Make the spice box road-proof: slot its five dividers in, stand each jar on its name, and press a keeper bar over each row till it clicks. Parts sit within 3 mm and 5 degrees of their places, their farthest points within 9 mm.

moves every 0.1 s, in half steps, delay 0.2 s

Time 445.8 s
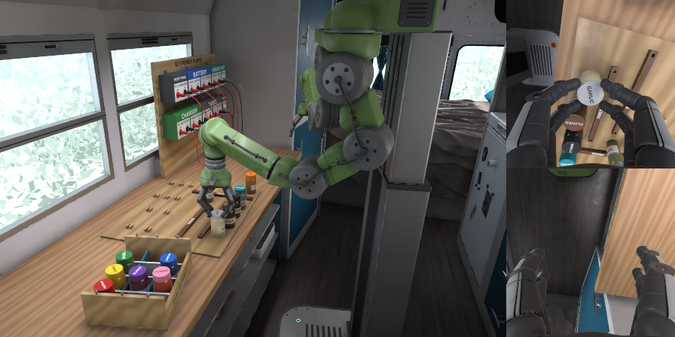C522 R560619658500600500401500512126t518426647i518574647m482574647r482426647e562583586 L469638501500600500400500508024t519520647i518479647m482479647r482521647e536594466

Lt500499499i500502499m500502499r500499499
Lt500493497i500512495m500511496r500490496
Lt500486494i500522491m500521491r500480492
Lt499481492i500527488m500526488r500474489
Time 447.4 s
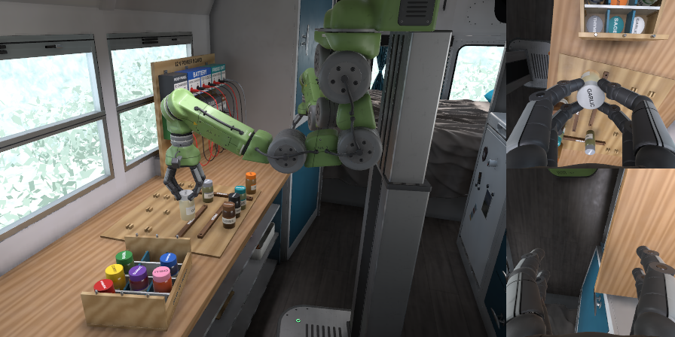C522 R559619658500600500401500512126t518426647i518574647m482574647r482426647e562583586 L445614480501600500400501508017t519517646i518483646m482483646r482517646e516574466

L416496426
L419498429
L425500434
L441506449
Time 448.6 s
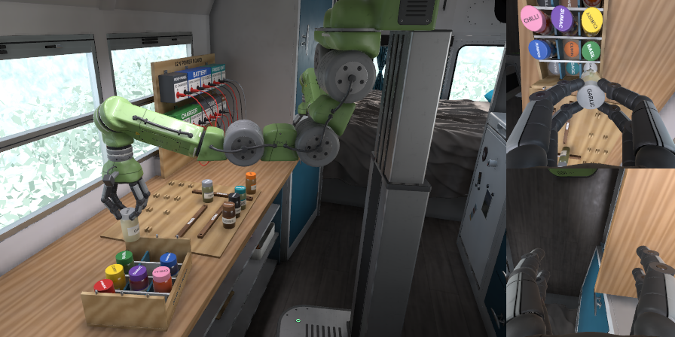C522 R560619658500600500401500512126t518426647i518574647m482574647r482426647e562583586 L417615456500600500400500508017t519517646i518483646m482483646r482517646e492568458

L504538498
L504560498
L501572498
L501570498
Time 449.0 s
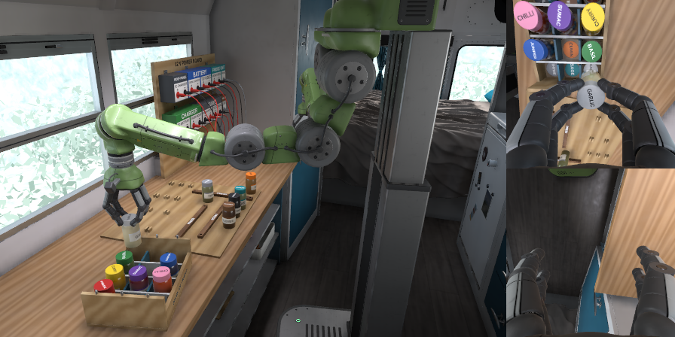C522 R560619658500600500401500512126t518426647i518574647m482574647r482426647e562583586 L417623456500600500400500508017t519517646i518483646m482483646r482517646e493572458

L501560498
L503544500
L503530500502500501500
L503516500
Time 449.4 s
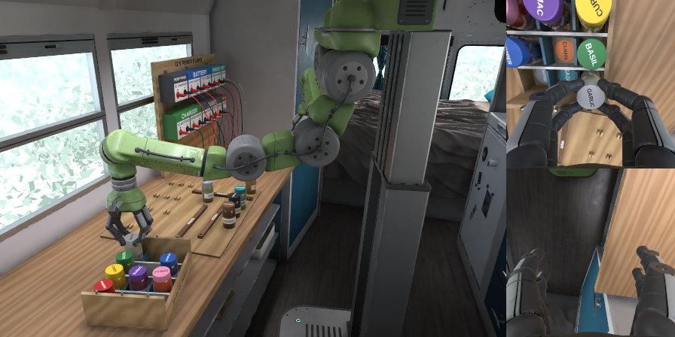C522 R559619658500600500401500512126t518426647i518574647m482574647r482426647e562583586 L417637456500600500400500508017t519517646i518483646m482483646r482517646e494579458

L503508500
L501502498
L501502498
hold
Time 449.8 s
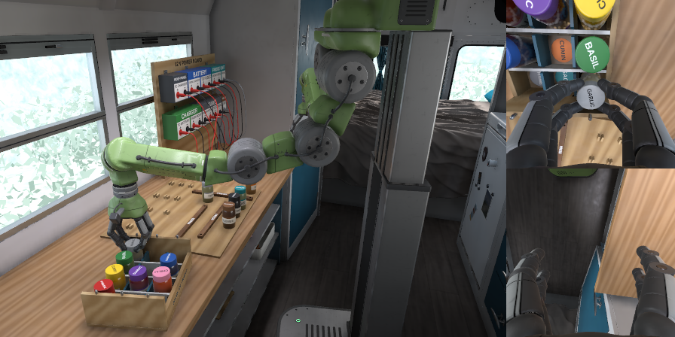C522 R560619658500600500401500512126t518426647i518574647m482574647r482426647e562583586 L417639457500600501400500508017t519517646i518483646m482483646r482517646e494580458

hold
Lt499491497i500512496m500513496r500487496
Lt500501500i500501500m500501500r500499500
Li500499500m500499500r500501500
Lt500501500i500499500m500499500r500501500
Lt500502500i500499500m500498500r500502500
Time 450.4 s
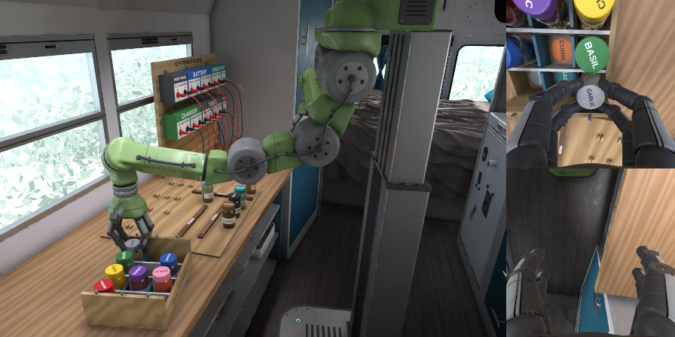C522 R560619658500600500401500512126t518426647i518574647m482574647r482426647e562583586 L417639457500600501400500508021t519518646i518481646m482482646r482519646e494580458

Lt500503500i500498500m500498500r500503500
Lt499507500i500494500m500494500r500507500
Li500493500m500493500r500508500
Lr500507500
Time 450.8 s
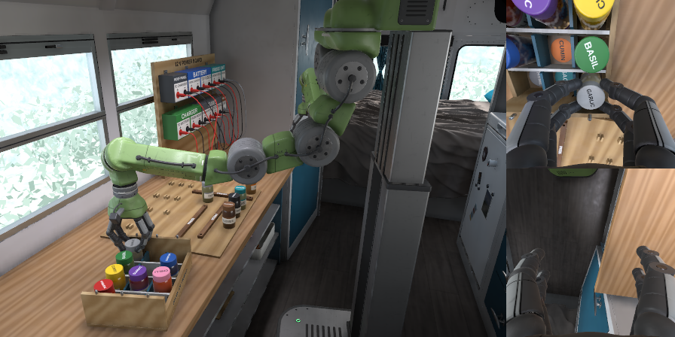C522 R560619658500600500401500512126t518426647i518574647m482574647r482426647e562583586 L417639457500600501400500508027t519522646i518479646m482479646r482522646e494580458

Lt500501500i500498500m500498500r500503500
L503490500r500500501
L503474500r500499500
L509458505
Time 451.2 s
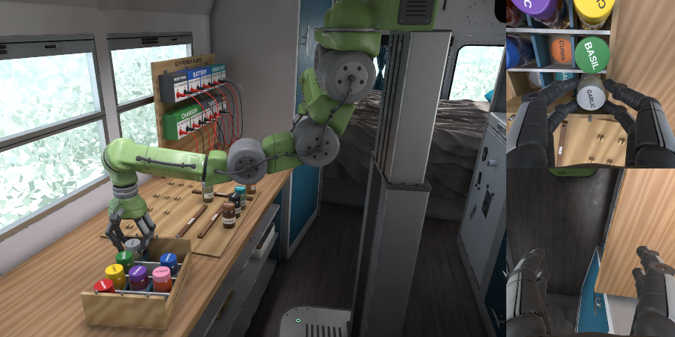C522 R560619658500600500401500512126t518426647i518574647m482574647r482426647e562583586 L417639457500600501400500508036t519526646i518474646m482474646r482527646e494580458

L520448517r500499500
L538452533r500499500
L559462551
L571472565
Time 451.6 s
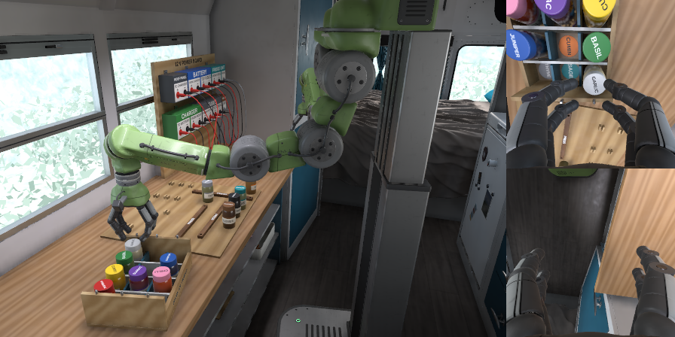C522 R559619658500600500401500512126t518426647i518574647m482574647r482426647e562583586 L421629461499600500400499508035t519526646i518474646m482474646r482526646e498578460

L574480570
L576488571
L577494570
L577498570
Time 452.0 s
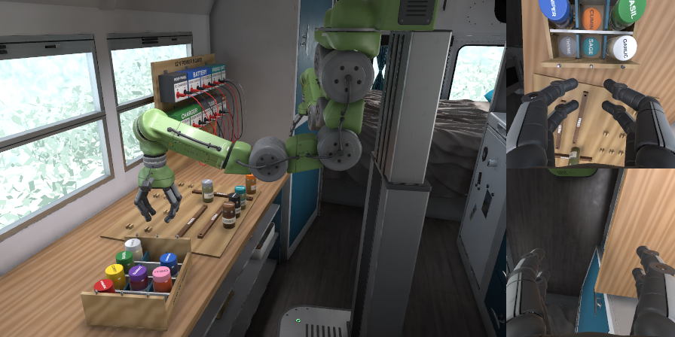C522 R560619658500600500401500512126t518426647i518574647m482574647r482426647e562583586 L437624476499600500400499508035t519526646i518474646m482474646r482526646e511581465

L577500570
L576502571
L576504571
L579508571
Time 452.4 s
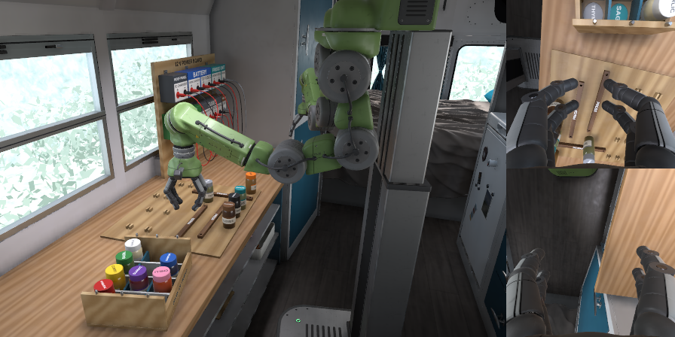C522 R560619658500600500401500512126t518426647i518574647m482574647r482426647e562583586 L453624491499600500400499508035t519526646i518474646m482474646r482526646e524584468

L577512570
L574516567
L569524563
L556530549
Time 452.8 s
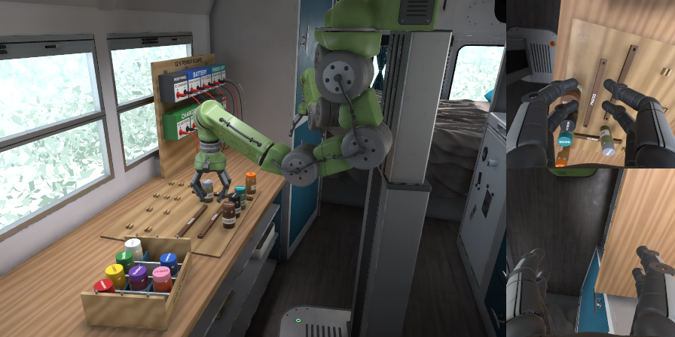C522 R560619658500600500401500512126t518426647i518574647m482574647r482426647e562583586 L469626507499600500400499508035t519526646i518474646m482474646r482526646e533587469

L533536529
L515530513
L506514502
hold
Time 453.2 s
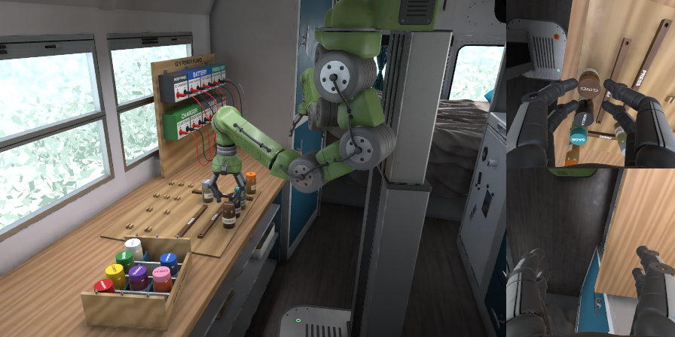C522 R560619658500600500401500512126t518426647i518574647m482574647r482426647e562583586 L477633515500600500400500508035t519526646i518474646m482474646r482526646e536592470

hold
hold
hold
L501516498t500496500i500505500m500505500r500495500
L503530497
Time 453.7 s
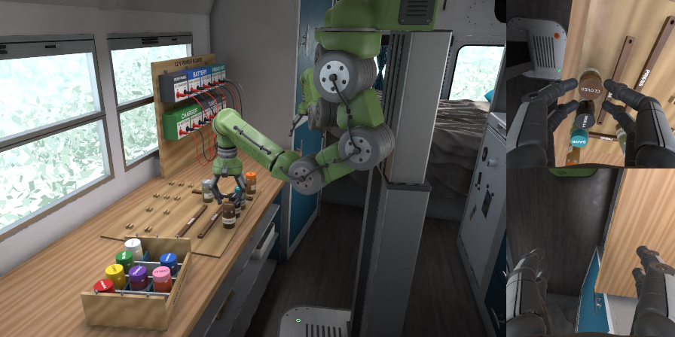C522 R560619658500600500401500512126t518426647i518574647m482574647r482426647e562583586 L477634515500600500400500508035t519526646i518474646m482474646r482526646e536592470

L503528497500500500500t500496500
L500518497t500496500i500505500m500504500r500495500
L501508498t500496500i500505500m500504500r500495500
L501502498t500496500i500501500m500504500
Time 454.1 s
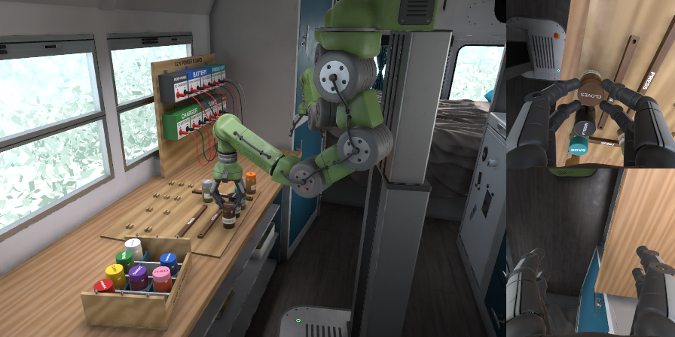C522 R560619658500600500401500512126t518426647i518574647m482574647r482426647e562583586 L477639515500600500400500508027t519521646i518479646m482479646r482521646e537595469

Lt500498499i500504499m500504499r500496499
Lt500491497i500514495m500513495r500486495
Lt500485494i500524490m500523490r500477490
L501496498t500482493i500526488m500525489r500474488
L501474496r500476489
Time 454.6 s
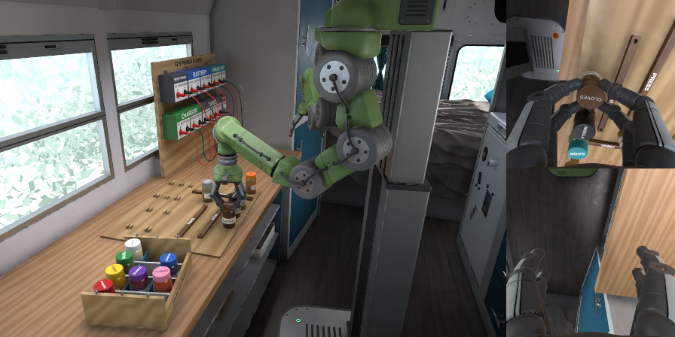C522 R560619658500600500401500512126t518426647i518574647m482574647r482426647e562583586 L477640515500600500400500508020t519518646i518482646m482483646r482517646e537595469

L497450492t499484493i500524489m500522490r500476489
L489430477
L477420459
L465428440
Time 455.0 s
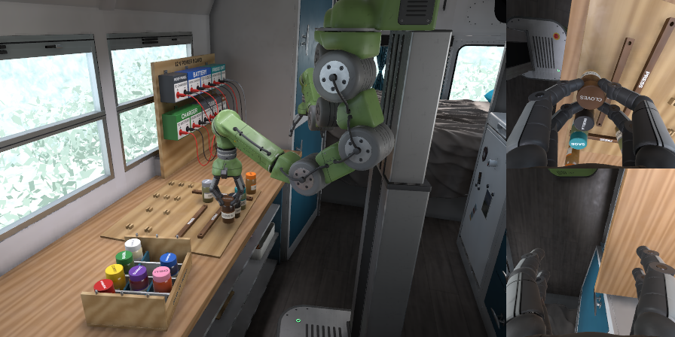C522 R560619658500600499401500512126t518426647i518574647m482574647r482426647e562583586 L476630513500600500400500508018t519517646i518483646m482483645r482517646e536591469

L457442425
L453456414
L451466410
L453476408
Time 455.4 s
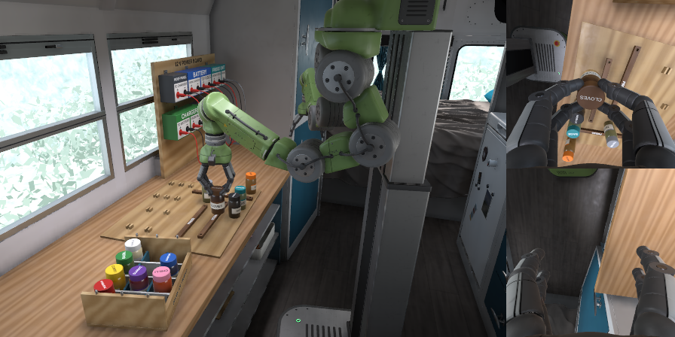C522 R560619658500600499401500512126t518426647i518574647m482574647r482426647e562583586 L467617497500600501400500508018t519517646i518483646m482483645r482517646e533581467

L454482407
L454488404
L454492404
L455494402
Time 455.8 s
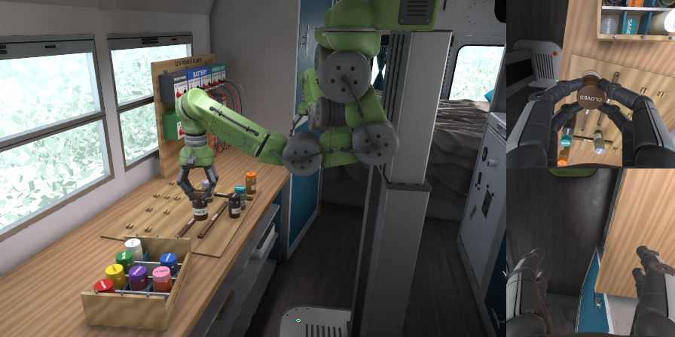C522 R560619658500600499401500512126t518426647i518574647m482574647r482426647e562583586 L456613477500600501400500508018t519517646i518483646m482483645r482517646e528576463

L455496402
L456498401
L458500402
L459500401
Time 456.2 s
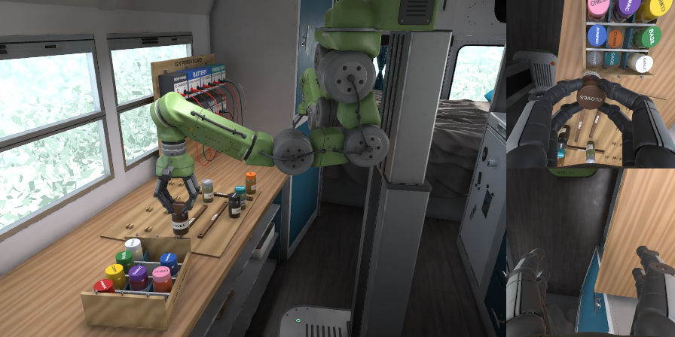C522 R559619658500600499401500512126t518426647i518574647m482574647r482426647e562583586 L446613456500600501400500508018t519517646i518483646m482483645r482517646e519573458

L459498401
L459500401
L461500402
L461502405
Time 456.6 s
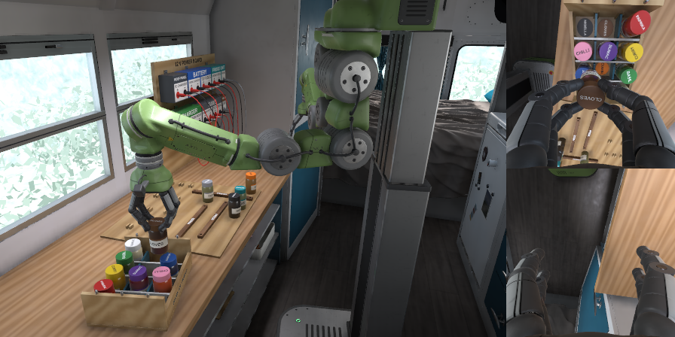C522 R560619658500600500401500512126t518426647i518574647m482574647r482426647e562583586 L437613435501600501400501508018t519517646i518483646m482483645r482517646e509571450

L463502412
L471504430
L481504452
L491502476
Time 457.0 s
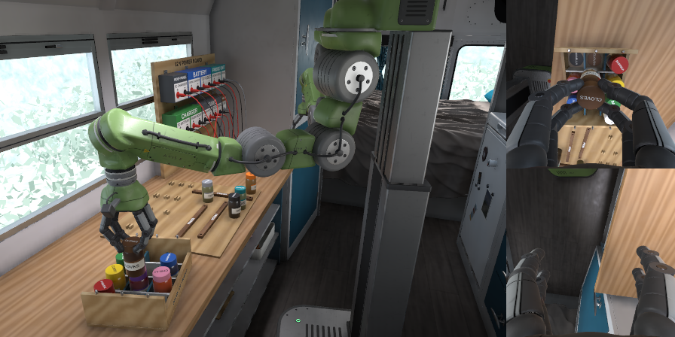C522 R559619658500600500401500512126t518426647i518574647m482574647r482426647e562583586 L429614416501600501400501508018t519517646i518483646m482483645r482517646e500568441

L498498493
hold
hold
hold
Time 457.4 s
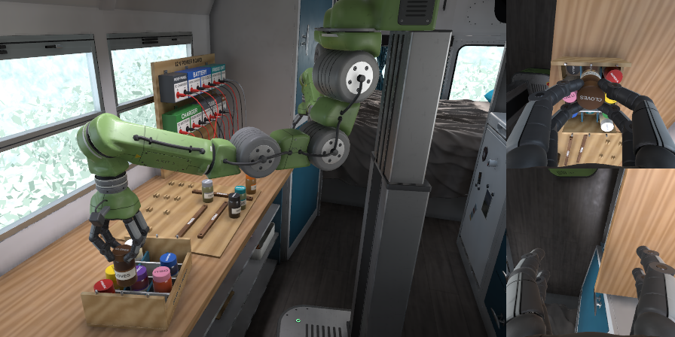C522 R560619658500600500401500512126t518426647i518574647m482574647r482426647e562583586 L428615413500600501400500508018t519517646i518483646m482483645r482517646e499567439

hold
L502500501
hold
L502498501
hold
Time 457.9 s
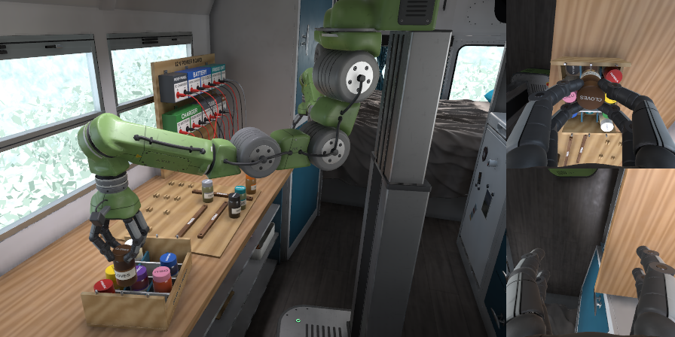C522 R559619658500600500401500512126t518426647i518574647m482574647r482426647e562583586 L428615413500600500400500508018t519517646i518483646m482483645r482517646e499568440

hold
L503518500
L503540500
L502560501500498500500
L502570501
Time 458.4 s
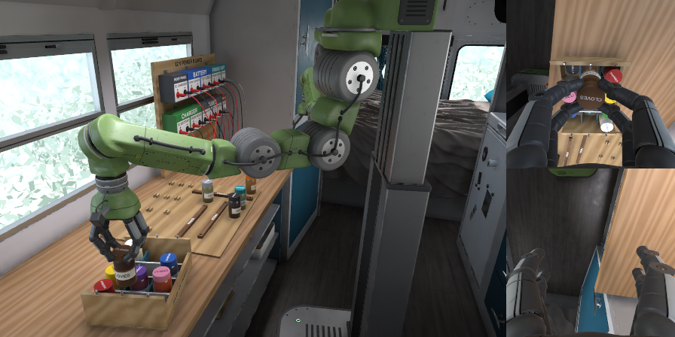C522 R560619658500600500401500512126t518426647i518574647m482574647r482426647e562583586 L428618413500600500400500508018t519517646i518483646m482483645r482517646e499570440

L503570500
L503562500
L503544500
L503528500
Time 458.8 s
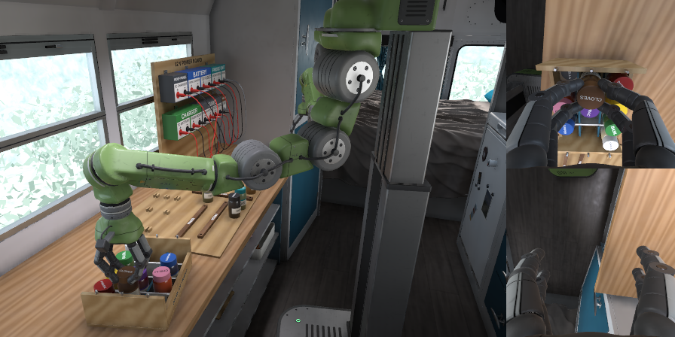C522 R559619658500600500401500512126t518426647i518574647m482574647r482426647e562583586 L428633413500600500400500507018t519517646i518483646m482483645r482517646e500577440

L501516498i501524490m501522491r501476489
L501508498i501524490m501522491r501476489
Li501524490m501522491r501476489
L503500500i501524489m501522490r501476488
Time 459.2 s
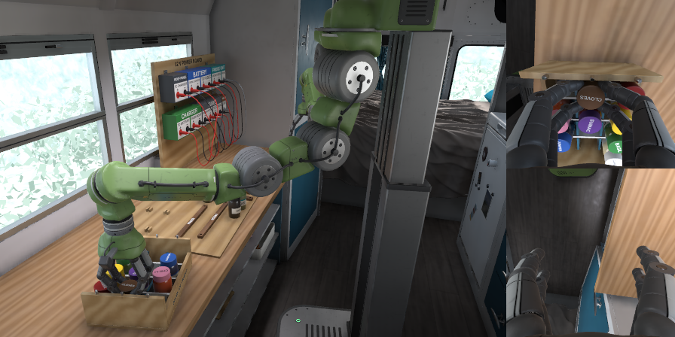C522 R560619658500600500401500512126t518426647i518574647m482574647r482426647e562583586 L428639413500600500400500507018t519517646i518483646m482483646r482517646e500579440

Li501524489m501522490r501476489
Li501524489m501522490r501476489
L501502498t499488495i501518493m501517494r501482493
Lt500496498i500507498m500506498r500494498
Lt500501500i500499500m500499500r500501500
Lt500501500i500499500m500499500r500501500
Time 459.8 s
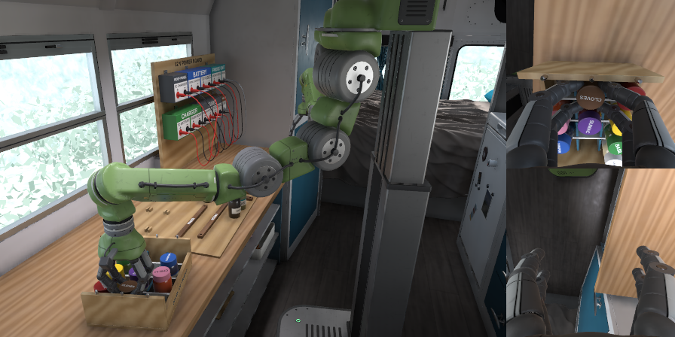C522 R560619658500600500401500512126t518426647i518574647m482574647r482426647e562583586 L428639413500600500400500507019t519517646i518482646m482483646r482517646e500579440

Lt500501500i500499500m500498500r500501500
Lt500502500i500498500m500498500r500502500
Lt500505500i500495500m500495500r500505500
Lt499507500i500494500m500494500r500507500
Lt499507500r500506500
Lt499505500i500498500
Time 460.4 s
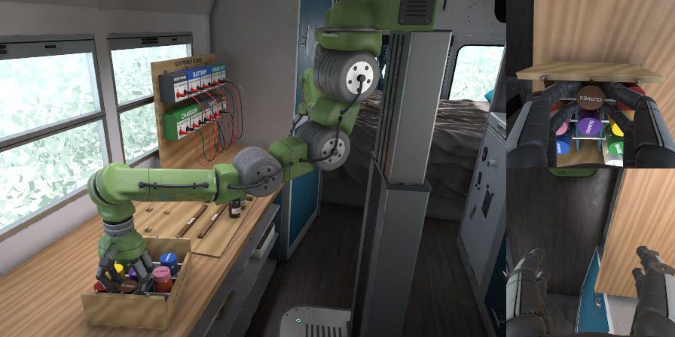C522 R559619658500600500401500512126t518426647i518574647m482574647r482426647e562583586 L428640413500600500400500507028t519522646i518478646m482478646r482522646e500580440

L503496500t500501500
L503482500t500499500
L503466503
L510454522
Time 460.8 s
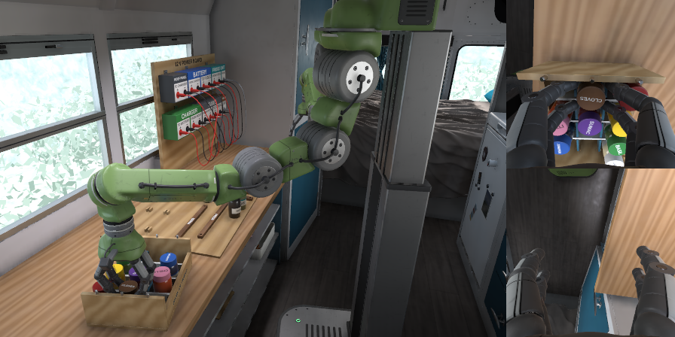C522 R559619658500600500401500512126t518426647i518574647m482574647r482426647e562583586 L428639413500600500400500507037t518527646i518474646m482474646r482526646e500579440

L520450544r500499500
L533458569
L543468591
L548478600
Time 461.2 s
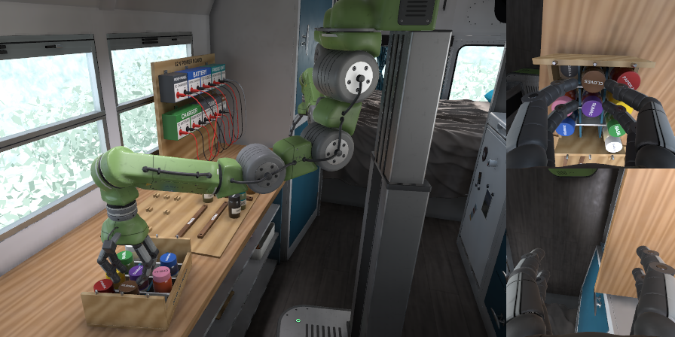C522 R559619658500600500401500512126t518426647i518574647m482574647r482426647e562583586 L431629420499600500400499507036t518526646i518474646m482474646r482526646e505578445

L547484602
L547490602
L548494603
L548496603
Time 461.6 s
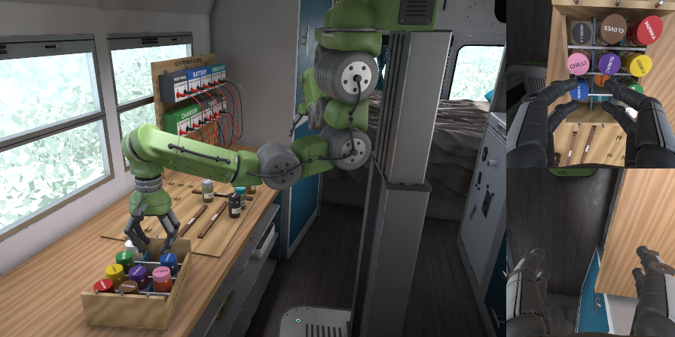C522 R560619658500600500401500512126t518426647i518574647m482574647r482426647e562583586 L440625441499600499400499507036t518526646i518474646m482474646r482526646e516581455

L548498603
L548500603
L548500603
L548502603
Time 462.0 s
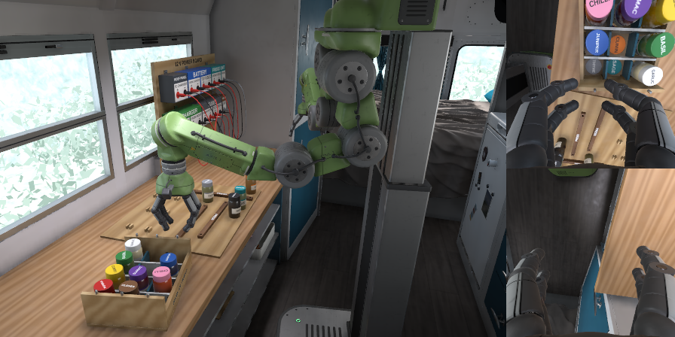C522 R560619658500600500401500512126t518426647i518574647m482574647r482426647e562583586 L451624464499600499400499507036t518526646i518474646m482474646r482526646e526583461

L547502602
L548502603
L547502602
L548506600
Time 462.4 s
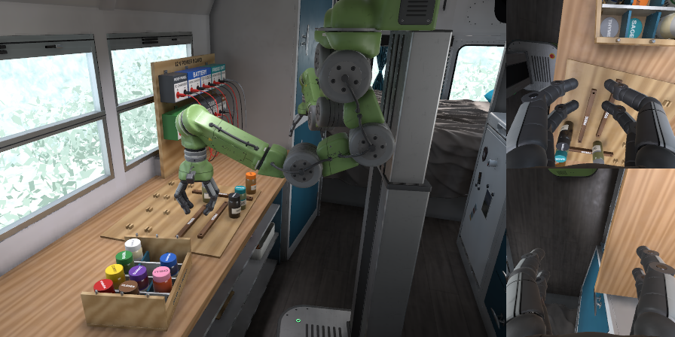C522 R560619658500600500401500512126t518426647i518574647m482574647r482426647e562583586 L460624486499600499400499507036t518526646i518474646m482474646r482526646e531585466

L548508600
L547508602
L547510602
L546518596
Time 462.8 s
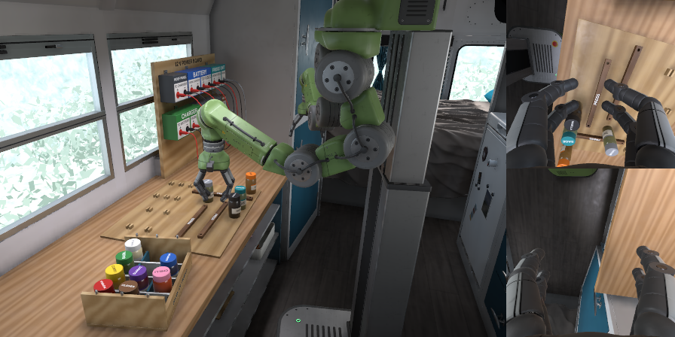C522 R560619658500600500401500512126t518426647i518574647m482574647r482426647e562583586 L470625509499600499400499507036t518526646i518474646m482474646r482526646e532587471

L543524588
L531530565
L518532537
L508520515
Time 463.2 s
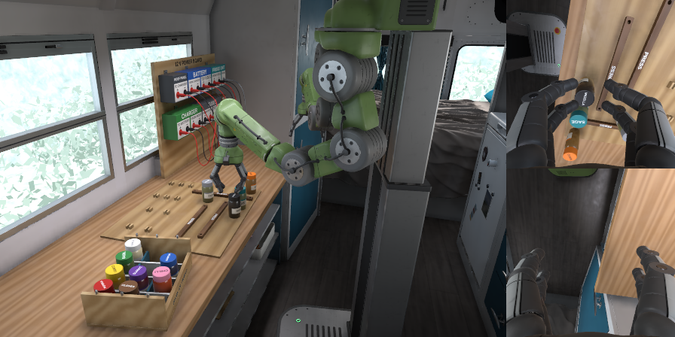C522 R560619658500600500401500512126t518426647i518574647m482574647r482426647e562583586 L480630529500600499400500507036t518526646i518474646m482474646r482526646e532591478

L503506503
hold
hold
hold
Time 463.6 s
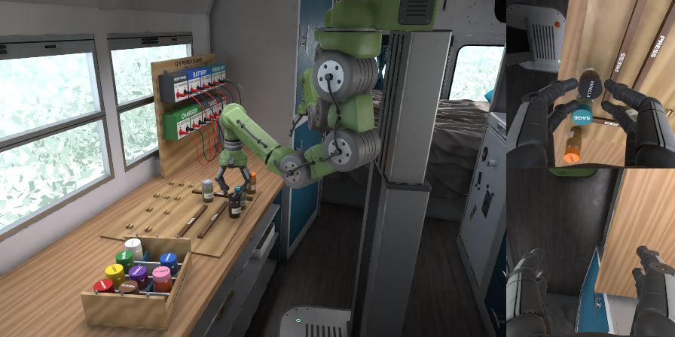C522 R559619658500600500401500512126t518426647i518574647m482574647r482426647e562583586 L481634533500600500400500507036t518526646i518474646m482474646r482526646e532593479

hold
L501498496
hold
hold
hold
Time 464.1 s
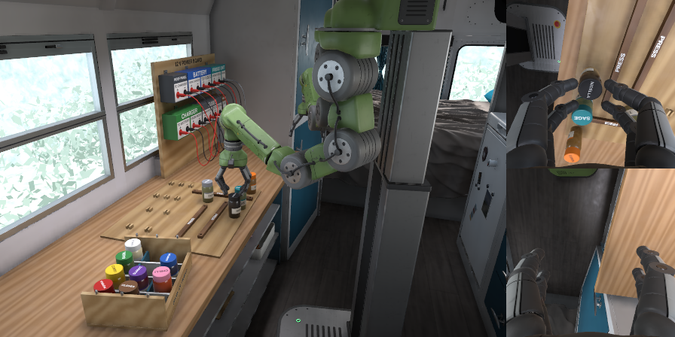C522 R560619658500600500401500512126t518426647i518574647m482574647r482426647e562583586 L481634532500600500400500507036t518526646i518474646m482474646r482526646e532593478

L501516498t500497500i500505500m500504500r500496500
L501532498
L503530497t500497500
L503518497t500497500i500504500m500504500r500496500
